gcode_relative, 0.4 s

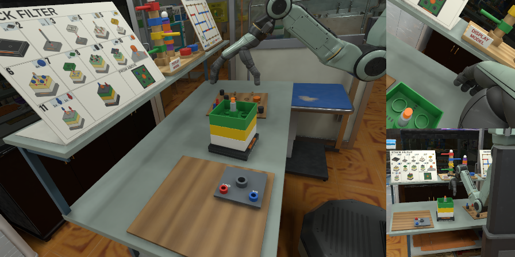R 599 224 238, -1 10 -99, 99 10 0, 115, tips 20 -24 141, 28 137 142, 6 137 144, -16 137 139. Base. Camera 316 914 494, 50 -70 -50, -85 -52 -12

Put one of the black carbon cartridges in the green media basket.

G91 G1 X6.8 Y-20.5 Z18.7 A-1.0 B-0.2 C1.6 S115.2
